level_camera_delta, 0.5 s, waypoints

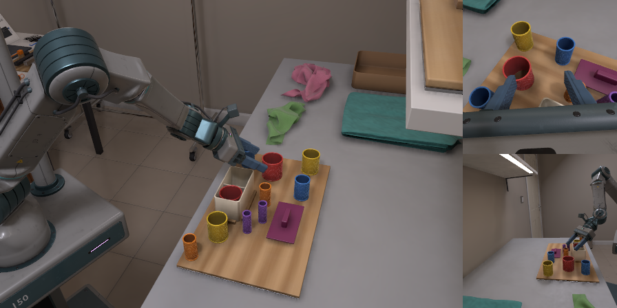R 45 647 866, 78 61 15, 20 -1 -98, 71. Camera 761, -2 59 81, 100 4 0

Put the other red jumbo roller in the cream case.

R543506552500488502500
